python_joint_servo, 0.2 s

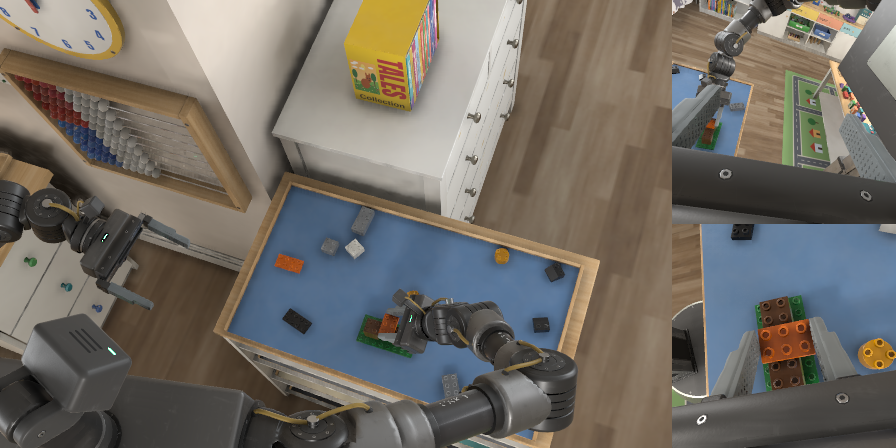R joints 45 55 -93 90 -22 11 -146, 427 -267 85, 13 67 -73, 98 -19 0, 47. L joints 51 40 -33 136 -59 23 -93, 347 57 527, -27 -92 -28, -96 24 11, 110. Torso joints 927. Camera -5 -452 1615, 38 20 -90, 16 -98 -15
right.servo_j([0.783, 0.965, -1.630, 1.577, -0.384, 0.194, -2.548])
right.gripper.move(0.047)
left.servo_j([0.897, 0.700, -0.582, 2.368, -1.027, 0.404, -1.617])
left.gripper.move(0.110)
torso.move(0.927)

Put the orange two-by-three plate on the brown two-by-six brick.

right.servo_j([0.779, 0.952, -1.631, 1.569, -0.382, 0.189, -2.548])
right.gripper.move(0.037)
